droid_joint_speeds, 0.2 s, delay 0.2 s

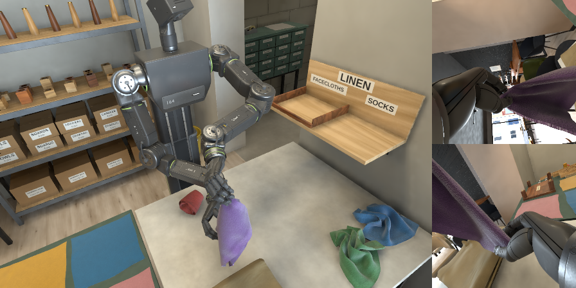R joints 18 1 -38 72 -62 -71 165, 599 -120 154, 92 6 -38, 6 -100 0, 14, tips 13 25 104, 18 50 105, 3 53 105, -10 46 102, -23 48 92. L joints 75 6 -87 79 3 -52 20, 659 -113 375, 83 22 -51, -38 89 -24, 2, tips 15 -34 103, 18 -49 105, 4 -49 105, -11 -44 102, -23 -45 91. Torso joints 846. Base. Camera 1081 -342 907, -73 36 -58, 49 87 -8

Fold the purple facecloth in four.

[0.00, 0.00, 0.00, 0.00, 0.00, 0.00, 0.00, 0.89, 0.004, 0.027, -0.009, 0.000, -0.022, -0.005, 0.000, -0.009, -0.001, 0.000, -0.029, 0.000, 0.000, -0.028, 0.000, 0.00, 0.00, 0.00, 0.00, 0.00, 0.00, 0.00, 1.00, 0.000, 0.000, 0.000, 0.000, 0.000, 0.000, 0.000, 0.000, 0.000, 0.000, 0.000, 0.000, 0.000, 0.000, 0.000, 0.000, 0.000, 0.000, 0.00]
